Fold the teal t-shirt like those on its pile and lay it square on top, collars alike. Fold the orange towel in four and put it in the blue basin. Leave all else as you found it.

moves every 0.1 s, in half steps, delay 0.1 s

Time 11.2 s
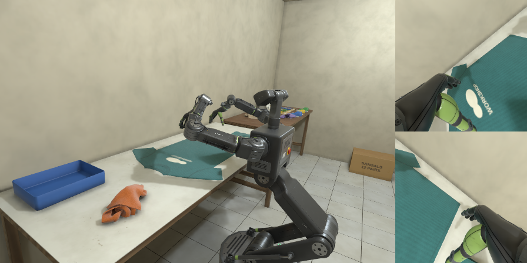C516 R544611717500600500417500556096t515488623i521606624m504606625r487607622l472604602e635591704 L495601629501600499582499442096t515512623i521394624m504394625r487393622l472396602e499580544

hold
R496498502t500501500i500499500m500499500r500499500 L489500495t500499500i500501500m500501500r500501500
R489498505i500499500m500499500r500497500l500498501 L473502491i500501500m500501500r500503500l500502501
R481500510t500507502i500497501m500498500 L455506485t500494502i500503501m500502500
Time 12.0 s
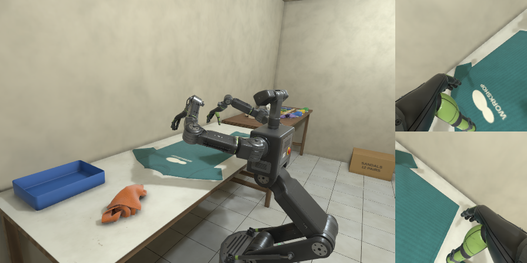C516 R536613721500600500417500556092t515493624i521601626m504601625r488601622l472601604e628591703 L477605625501600499582499442093t515507624i521399626m504399625r488399622l472399604e498585539

R470512519t500511502i500494501m500498500r500495500l500496502 L428524480t500488502i500506501m500502500r500505500l500504502
R472516519t500504501i500498500 L432526482502498502500t500496501i500502500
R472518519t500512501i500494500m500496500r500496500l500496502 L433530483t500488501i500506500m500505500r500505500l500504502
R472522519t500498498i500499499m500495500r500497500 L435532483t500502498i500501499m500505500
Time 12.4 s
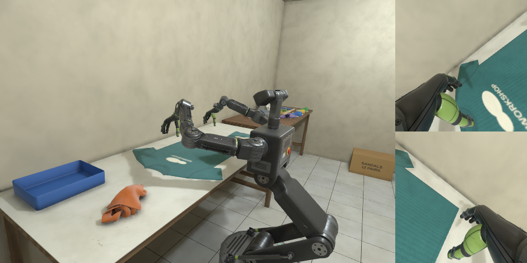C516 R530616726500600500417500556082t515501626i521596626m504599625r488597622l472597606e623592703 L463610622500600500582499443082t515499626i521404626m504401625r488403622l472403606e497588537

R472524519i500498499m500495500r500495500l501497501 L439534485i500502499m500505500r500505500l500503501
R472524517500502500500t500497498i500498499m500495500l501497501 L441536486t500504498i500502499m500505500r500503500l501503501
R472526517t500503500i500498500m500498500r500495500l500496502 L445538486t500497500i500502500m500502500r500505500l501504502
R474528517t500517501i500491501m500495500l500497501e471506491 L447538488t500483501i500509501m500506500r500503500
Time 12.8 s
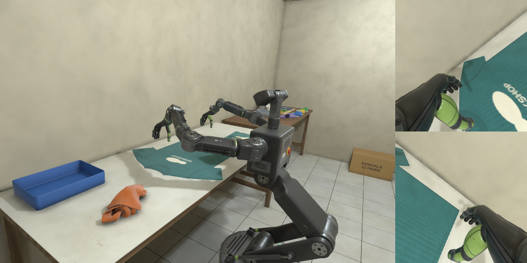C516 R524622730500600499418501557077t515501624i521592625m504593625r488592622l473593607e616594701 L450618619500600500582500443077t515499624i521408625m504407625r488408622l472406607e496593536

R476530517t500506500i500494500m500495500r500496500l500495501e473506491 L449540490500498500500t500494500i500506500r500505500l500505501e501512508
R476530515i500496500m500495500r500497500 L453542491i500504500m500505500
R476532515t500501500m500498500r500496500l499499500 L455542491t500499500r500504500l499502500
R476534515502500500500t501513499i500494500m500496500l499501499 L456546493t500487499i500506500m500505500l499500499
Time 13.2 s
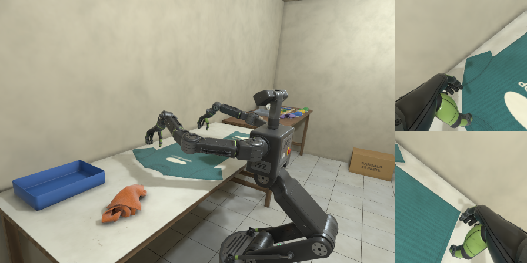C516 R518629734500600499418501557063t515509624i521586626m504588625r488587622l473585610e610596699 L438628617501600500582499443063t515491624i521414626m504412625r488413621l473415610e496596538

R476538515t500502500i500499500m500499500r500497500l499501499 L458544493502500502500t500498500i500501500m500501500r500503500l499499499
R478546516t500507499i500495500m500496500l499502499 L462550496t500493499i500506500m500504500l499498499
R480554514t499495500i500499500m500497500r500498500l499502499 L466556494t500505500i500501500r500502500l499498499
R483554512l499502498 L472556497l499498498
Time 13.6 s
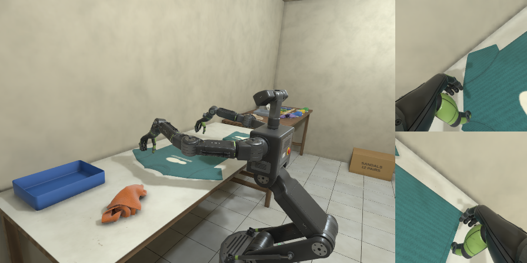C516 R512639738501600500418501557052t515516624i521582626m504585625r488584622l473582611e604599697 L429639616500600500582500443052t515484624i521418626m504416625r488416622l473418611e496601542

R485552510m500498500 L476550497r500501500
R489540507r500499500 L484538498m500501500
R496526504 L492526499
R500512500 L498510498
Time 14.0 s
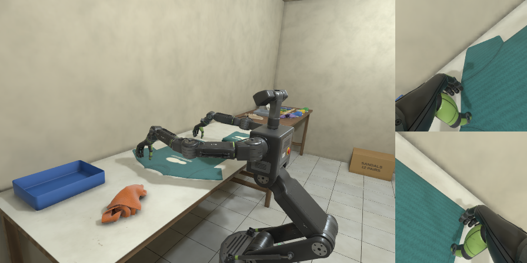C516 R509650740500600500418501557055t515512624i521582626m504582625r488583622l472584609e598605693 L424650616500600500582500443055t515488624i521418626m504418625r488417622l472416609e497606546

hold
hold
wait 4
L504494498
hold
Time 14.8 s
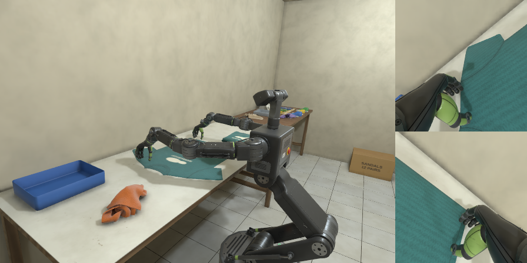C516 R509651740500600500418500557055t515512624i521582626m504582625r488583622l472584609e597605693 L424651616500600500582500443055t515488624i521418626m504418625r488417622l472416609e497606546

hold
hold
R502500498 L502500498
R502502498 L502502500
R502506498502500502500 L504506500
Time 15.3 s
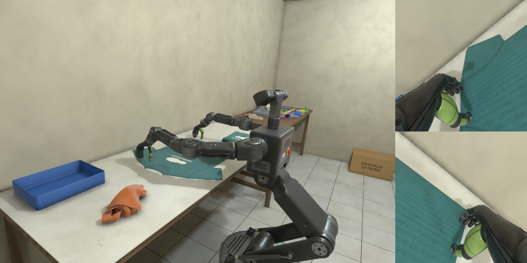C516 R509651740500600500418500557055t515512624i521582626m504582625r488583622l472584609e597605693 L424650615500600500582500443055t515488624i521418626m504418625r488417622l472416609e497606546

R502508496 L504508502
R504510496 L504510500502500502500
R504510496 L502510502
R504510496500500502500 L502510500
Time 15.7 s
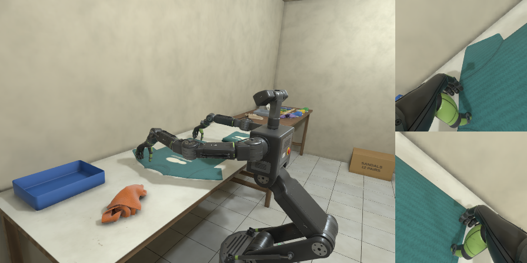C516 R509653740499600501418499557055t515512624i521582626m504582625r488583622l472584609e598607694 L424653616499600501582501443055t515488624i521418626m504418625r488417622l472416609e497608546

R502510496 L504508502
R502506498 L504506500500498502500
R502502498502500500500 L502504500
hold
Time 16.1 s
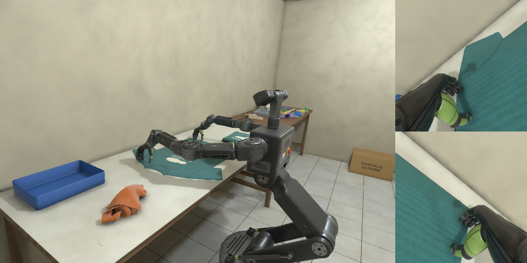C516 R509655739499600500418499557055t515512624i521582626m504582625r488583622l472584609e599608694 L424655617499600501583502444055t515488624i521418626m504418625r488417622l472416609e497609546

hold
R502498496
hold
R502498498
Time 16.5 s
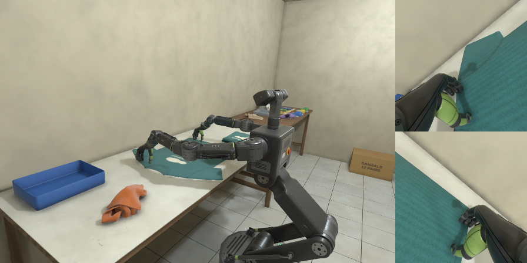C516 R509656739499600501418498557055t515512624i521582626m504582625r488583622l472584609e600608694 L424655617498600501583502444055t515488624i521418626m504418625r488417622l472416609e497609546

hold
hold
R502502498 L502502498
R502506498 L502506498
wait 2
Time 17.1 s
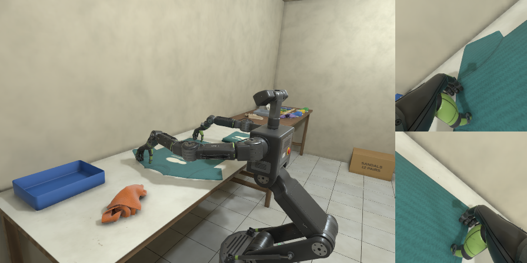C516 R509656739498600501418498557055t515512624i521582626m504582625r488583622l472584609e600609694 L424656617498600501583502444055t515488624i521418626m504418625r488417622l472416609e497610546

L502500498
R502502498r500496500l500496500 Lr500504500l500504500
Rt501508500i500496500m500498500r500494500l500494500 Lt500493500i500504500m500502500r500506500l500506500
Rt501515498i500492499m500496499 Lt501485498i500507499m500504499
Rt502521497i500490499m500494499 Lt501480497i500510499m500505499r500504500
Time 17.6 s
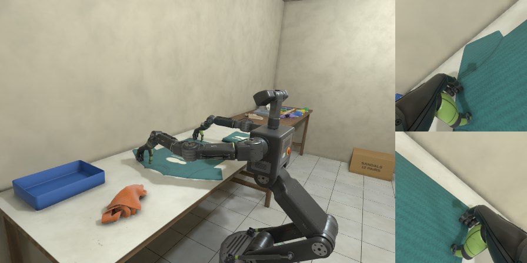C516 R509656739499600501418498557054t515512624i521581626m504582625r488579622l472581609e599609694 L424656617498600501583502444054t515487624i521419626m504418625r488420622l472419609e497610546

Rt501520496i500489498m500493499r500496500l500496500 L502500500t501480496i500511498m500507499r500504500l500504500
Rt501511498m500494500r500494500l500495500 Lt500489498i500508499m500506500r500506500l500505500
Rt500503500i500496500m500495500r500493500l500493500 Lt500498500i500504500m500505500r500507500l500507500
Rt499496502r500494500l500494500 Lt499504502m500503501r500506500l500506500
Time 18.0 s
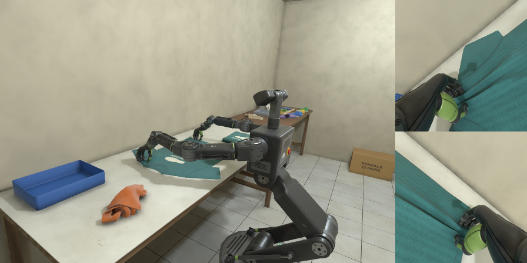C516 R509657739499600501418498557023t516534621i521569624m504574624r488574622l472576609e599609694 L424657617498600501583502444023t516466621i521431624m504426624r488426622l472424609e497610546

Rt499495502m500498500r500495500l500495500 Lt499505502m500503501r500505500l500505500
Rt499495502i500500501r500498500l500498500 Lt499505501i500500501m500501500r500502500l500502500
Rt499493502i500502501m500501501r500502500l500502500 Lt500506501i500497501m500499500r500498500l500498500
Rt499490502i500504501m500503501r500506500l500506500 Lt500509501i500495500m500497500r500494500l500494500
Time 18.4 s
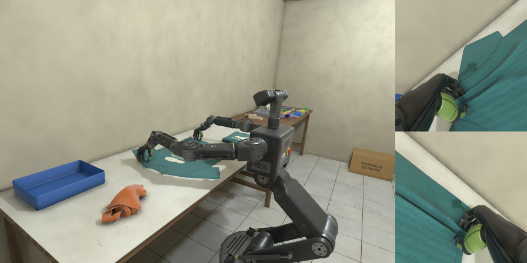C516 R509656739498600501418498557025t516530623i521569625m504571624r488567622l472569609e600609694 L424656617498600501583502444025t515470623i521431625m504429625r488433622l472431609e497610546

R502502498t499490501i500505500r500507500l500507500 Lt500509501i500495500m500497500r500493500l500493500
Rt500491501i500504500 Lt499509501i500495500
Rt500492500 Lt499507501i500498500
Rt500492500 Lt499506501
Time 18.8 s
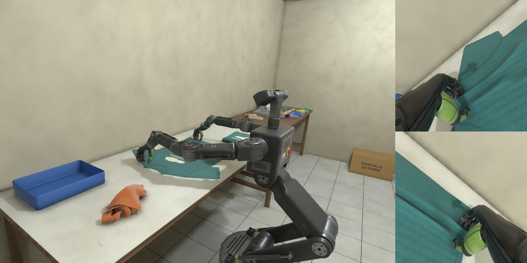C516 R509656739498600501418498557036t515523624i521574625m504574625r488574622l472576609e599609694 L424656617498600501583502444037t515478624i521426625m504426625r488426622l472424609e497610546

hold
Rt500503500i500498500m500499500r500494500l500494500 Lt500496500i500501500r500505500l501505500
Rt501512499i500494499m500497499 Lt501486498i500505500m500503500
Rt502520496i500490498m500495498 Lt502478495i500509499m500505499
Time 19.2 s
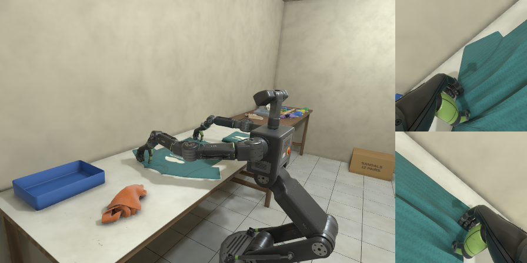C516 R509656739499600501418498557040t515519624i521574625m504574625r488574622l472576609e599609694 L424656617498600501583502444040t515481624i521426625m504426625r488426622l472424609e497610546

Rt502523495i500489498m500495499 Lt502478494i500510498m500506499r500503500l500502500
Rt502521494i500489498m500494499r500497500l501498500 Lt502482495i500511498m500507499r500504500l500504500
Rt501511497i500493499m500495500r500496500l501497500 Lt500493499i500506499r500505500l500505500
Rt500501500i500497499r500495500l500495500 L502498498t499502502i500502500r500505500l500505500
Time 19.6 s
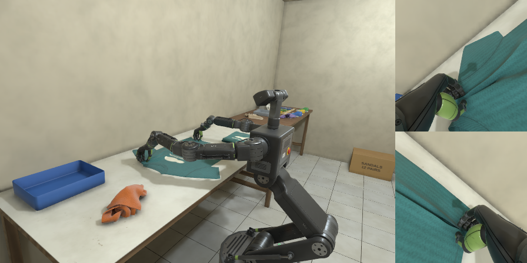C516 R509657739499600501418498557009t517542620i521563624m504568624r488569622l472571609e599609694 L424657617498600501583502444008t517458619i521436623m504432624r488432622l473429609e497610546

Rt499496502i500499500r500495500l500495500 Lt499507503i500499501m500501501r500505500l500505500
Rt499494503i500500501m500499501l500496500 Lt499507503m500501501
Rt499493503i500501501m500500501r500499500l500499500 Lt499507502i500498501m500500501r500501500l500501500
Rt499489504i500505502m500503502r500501500 Lt499509503i500496501m500498501
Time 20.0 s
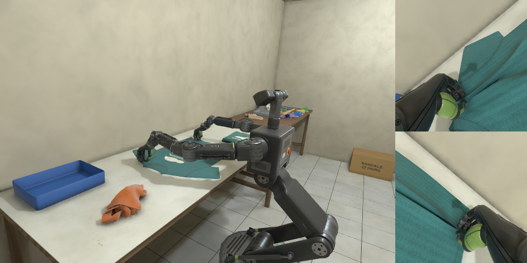C516 R509657739498600501418498557008t516540621i521562624m504565624r488562622l472565609e600609694 L424657617498600501583502444009t516461622i521438624m504436625r488438622l473436609e497610546

Rt499496502i500502501m500501501r500498500l500498500 Lt499511503i500498502m500500501r500497500l500497500
Rt500503500i500498500m500499500 Lt499506502i500501501m500503500r499500500l500501500
Rt501512497i500492498m500496499l500497500 Lt500496499i500503499m500502499r500503500l500503500
Rt502518494i500489497m500494498r500498500 Lt501484495i500508497m500505498r500505500l500505500
